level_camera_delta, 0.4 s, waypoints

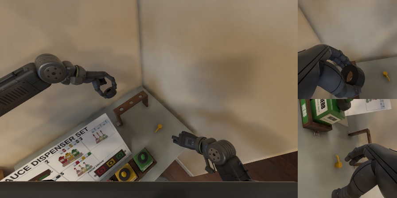R 165 617 185, 12 91 40, -96 1 26, 62, tips 12 2 104, 20 77 105, 5 76 105, -8 34 55, -18 33 50. L -157 408 323, 37 90 -21, -50 0 -87, 41, tips 13 -11 105, 20 -63 105, 5 -65 105, -9 -36 47, -18 -35 43. Base. Head 0 55. Camera 768, 0 82 57, 100 0 0

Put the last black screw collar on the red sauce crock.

R502500497500500501501t500500500i500500500m500500500l500500500 L503498497500500500485t500487499i499506499m500507498r500500500l501501500 B437416579
